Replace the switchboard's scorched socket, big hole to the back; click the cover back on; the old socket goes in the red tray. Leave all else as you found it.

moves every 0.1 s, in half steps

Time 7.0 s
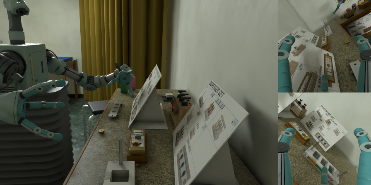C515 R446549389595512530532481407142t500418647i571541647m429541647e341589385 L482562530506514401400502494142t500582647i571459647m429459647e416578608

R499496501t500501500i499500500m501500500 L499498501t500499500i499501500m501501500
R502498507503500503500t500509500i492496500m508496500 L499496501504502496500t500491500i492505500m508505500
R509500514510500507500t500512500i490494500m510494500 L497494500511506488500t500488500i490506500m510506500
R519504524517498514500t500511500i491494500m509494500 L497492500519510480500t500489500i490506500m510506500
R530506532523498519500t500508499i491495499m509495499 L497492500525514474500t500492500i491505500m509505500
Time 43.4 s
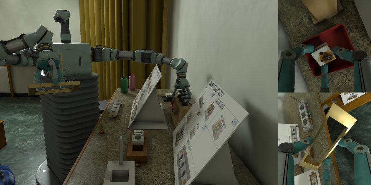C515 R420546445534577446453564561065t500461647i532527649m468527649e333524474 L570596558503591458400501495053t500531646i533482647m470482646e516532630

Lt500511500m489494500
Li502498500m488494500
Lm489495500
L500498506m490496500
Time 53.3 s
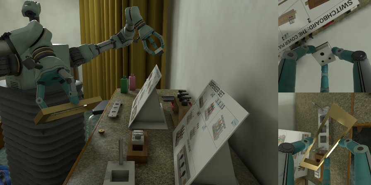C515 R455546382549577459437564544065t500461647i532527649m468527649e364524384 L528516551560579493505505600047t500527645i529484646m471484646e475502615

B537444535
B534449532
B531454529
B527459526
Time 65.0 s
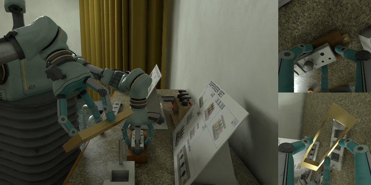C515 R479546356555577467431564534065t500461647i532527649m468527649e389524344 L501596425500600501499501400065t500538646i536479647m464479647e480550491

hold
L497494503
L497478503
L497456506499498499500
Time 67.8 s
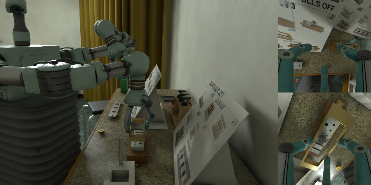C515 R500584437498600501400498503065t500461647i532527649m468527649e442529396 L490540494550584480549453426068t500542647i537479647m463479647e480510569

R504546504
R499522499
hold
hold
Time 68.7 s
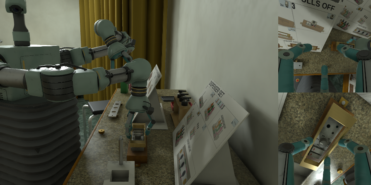C515 R500588437497600500400497503065t500461647i532527649m468527649e443532398 L490540494550584480549453426068t500542647i537479647m463479647e480510569

L496496496
hold
R496496499
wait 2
R497498497
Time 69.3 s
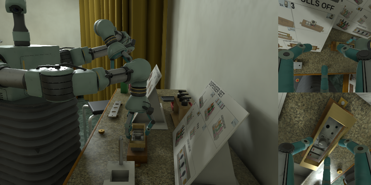C515 R500588437497600500400497503065t500461647i532527649m468527649e443533398 L489540493550584480549453426068t500542647i537479647m463479647e480510569

R497502497501500499500
R496506496
R496508496
R497508497
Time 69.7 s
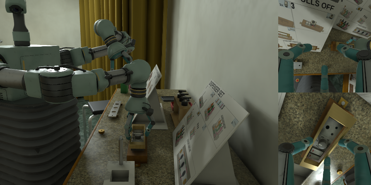C515 R500589436497600501400497503065t500461647i532527649m468527649e443533397 L489540493550584480549453426068t500542647i537479647m463479647e480510569

R496508499
R497508500
R497508500e500518506
R497508500
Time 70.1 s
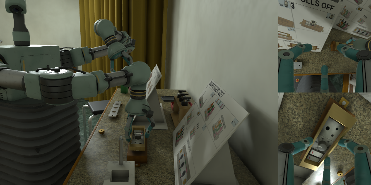C515 R500591436497600501400497503065t500461647i532527649m468527649e443535397 L489540493550584480549453426068t500542647i537479647m463479647e480510569

R496510499
R496508499
R496508499
R497508500
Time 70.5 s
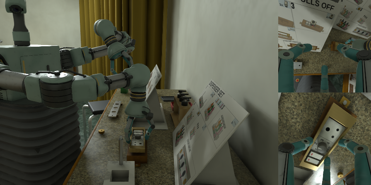C515 R500593436497600501400497503065t500461647i532527649m468527649e442537397 L489540493550584480549453426068t500542647i537479647m463479647e480510569

R497508500
R499506499
hold
hold
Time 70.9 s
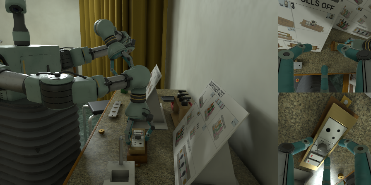C515 R500594436497600501400497503065t500461647i532527649m468527649e442538397 L489540493550584480549453426068t500542647i537479647m463479647e480510569

R496500499
R496504499 L497498497
R496508499
R496514499
R496518499
R496522499
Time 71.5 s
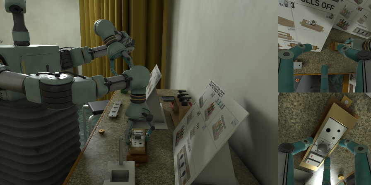C515 R500595436498600501400498503065t500462647i532527648m468527649e442538397 L489540493550584480549453426068t500542647i537479647m463479647e480510568

R496526499
R496530499
R496534499
R496536499t500503500
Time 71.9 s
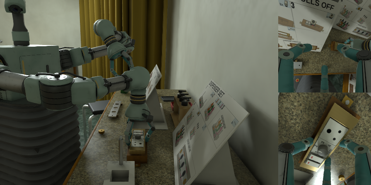C515 R500596436499600501400499503065t500463647i531528648m469528648e442539397 L489540493550584479549453426068t500542647i537479647m463479647e480510568

R493540499t500504500
R497496497t500506500
Rt500512498i495488499
R504494499501500499500t500519496
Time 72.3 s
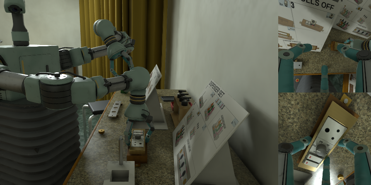C515 R499596436496600501400496503064t500458648i530525648m470525648e442539398 L489540493550584480549453426068t500542647i537479647m463479647e480511568

Rt500525493
R501496499
hold
R499496499t500502499i497494499m504494499 Lt500508500i507496500m494496500
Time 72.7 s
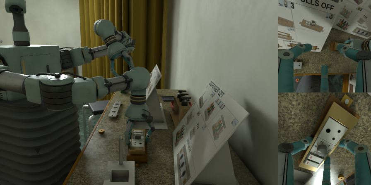C515 R500596436497600501400497503064t500460647i531527648m470526648e442538397 L489540493550584480549453426069t500542647i537479647m463478647e480510569

R496496499500500500500t500499500i500499500m500499500 Lt500517500i514491500m486492500
Rt500498500i501500500m498500500 Lt500524500i520488500m480489500
R494496497t500498500i503501500m497501500 Lt500523500i523486500m477487500
R493488499t500497500i504502500m496502500 Lt500525499i523487499m477487499
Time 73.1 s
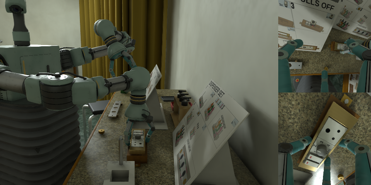C515 R500596436497600501400497503069t500457647i532528648m468527648e442538397 L490540493550584480549453426121t500568647i560466648m441466648e480510569

R493472499t500493500i508501500m490503499 Lt500518499
R492450500501500493500t500486499i514503499m484503498
R490432499501500482500t500481499i520505499m480505498 Li502499500m498499500
R487426499502500469500t500477499i523508499m478507499 Lt500499500
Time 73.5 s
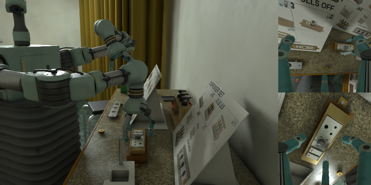C515 R499588436502600501400502503101t500440647i548531647m451531647e441535394 L490540493550584479549453426142t500583646i571459646m429459646e480510569

R483428497501500459500t500475499i524510499m477510499 Lt500499500
R480436498501500456500t500484500i519509499m481509499
R480438498501500453500
R482442499502500455500t500497500m495502500
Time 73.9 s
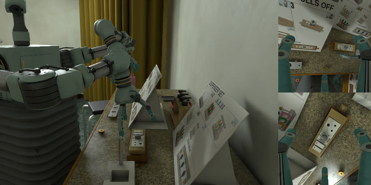C515 R497578436527596501404527503142t500420647i571541646m429541646e436533384 L489540493550584479549453426142t500582646i571459647m429459647e480510569

R482442499502500455500i501500500
R483450500502500460500
R484456499502500466500e477496466
R489468500501500476500e484490476
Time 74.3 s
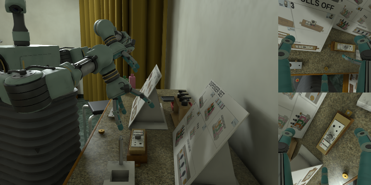C515 R495570436548588502412548503142t500418646i571541646m428541647e432533377 L489540493550584480549453426142t500582646i571459647m429459647e480510569

hold
R494492500500500494500
hold
hold
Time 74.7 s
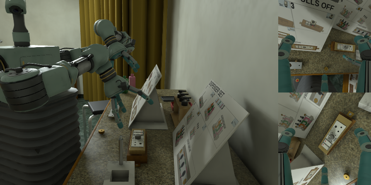C515 R495568436551586502414551503142t500418646i571541646m429541647e431531375 L490540493550584480549453426142t500582646i571459647m429459647e480510569

hold
hold
hold
hold
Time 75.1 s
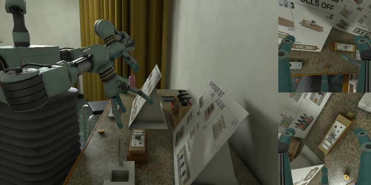C515 R495568436551586502414551503142t500418646i571541646m429541647e431531375 L489540493550584480549453426142t500582646i571459647m429459647e480510569

hold
hold
hold
hold
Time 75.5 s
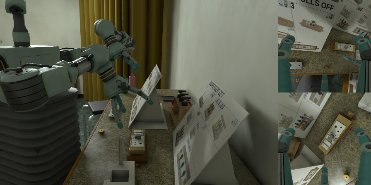C515 R495568436551586502414551503142t500418646i571541646m429541647e431531375 L489540493550584480549453426142t500582646i571459647m429459647e480510569

done
